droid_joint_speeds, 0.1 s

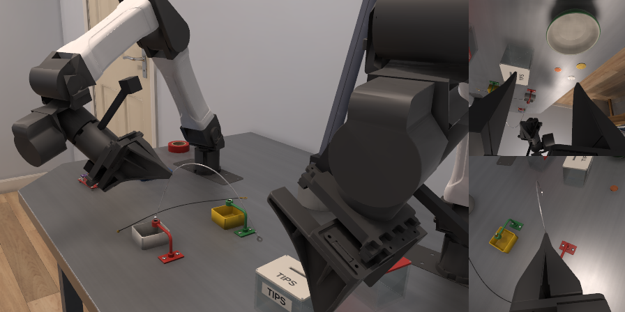R joints 14 31 88 79 37 69, 352 -62 133, -37 73 -58, 89 45 -1, 0. L joints -7 17 84 84 62 -100, 399 298 124, -3 -47 -88, 100 -3 -1, 75. Camera 721 465 367, -67 -68 -31, -72 70 3

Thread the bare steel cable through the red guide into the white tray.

[0.00, 0.00, 0.00, 0.00, 0.00, 0.00, 1.00, 0.00, 0.00, 0.00, 0.00, 0.00, 0.00, 0.00]
